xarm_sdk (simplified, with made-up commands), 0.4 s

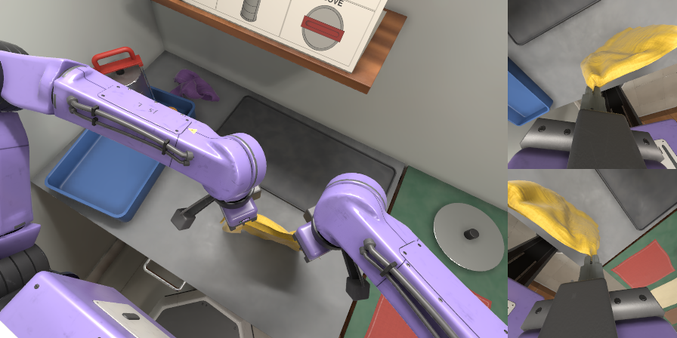R 395 -127 241, 0 0 -100, 86 -51 0, 2. L 363 34 238, 0 0 -100, -53 -85 0, 3. Base. Camera 219 -79 798, 40 22 -89, 55 -84 4
right.set_servo_cartesian([394.7, -126.6, 240.5, 179.7, 0.0, 59.0])
right.set_gripper_position(17)
left.set_servo_cartesian([362.8, 34.5, 237.9, -179.8, 0.1, -32.0])
left.set_gripper_position(24)
base.move(0.0, 0.0, 0.0)

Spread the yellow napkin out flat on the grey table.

right.set_servo_cartesian([379.6, -116.2, 279.1, 179.9, -0.1, 50.8])
right.set_gripper_position(0)
left.set_servo_cartesian([364.2, 51.0, 276.9, -179.9, 0.3, -39.0])
left.set_gripper_position(0)
